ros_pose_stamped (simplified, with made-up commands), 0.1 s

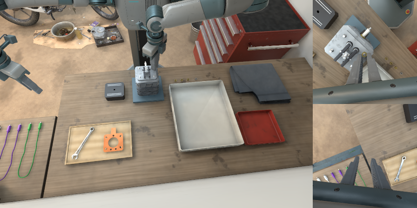R 559 -511 227, 0 0 -100, 52 85 0, 33. L 458 23 185, 0 0 -100, -79 62 0, 13. Base. Camera 973 -44 813, -43 7 -90, 12 99 2
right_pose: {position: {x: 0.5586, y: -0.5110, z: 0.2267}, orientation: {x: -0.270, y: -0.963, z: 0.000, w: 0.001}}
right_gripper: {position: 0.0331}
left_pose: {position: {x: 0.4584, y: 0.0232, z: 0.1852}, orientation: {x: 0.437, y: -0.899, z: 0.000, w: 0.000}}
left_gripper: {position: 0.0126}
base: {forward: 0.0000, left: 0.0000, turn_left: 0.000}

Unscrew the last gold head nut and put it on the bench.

right_pose: {position: {x: 0.5583, y: -0.5111, z: 0.2268}, orientation: {x: -0.270, y: -0.963, z: 0.001, w: 0.000}}
left_pose: {position: {x: 0.4558, y: 0.0241, z: 0.1854}, orientation: {x: 0.594, y: -0.804, z: -0.001, w: 0.000}}
left_gripper: {position: 0.0000}
base: {forward: 0.0000, left: -0.0002, turn_left: 0.000}
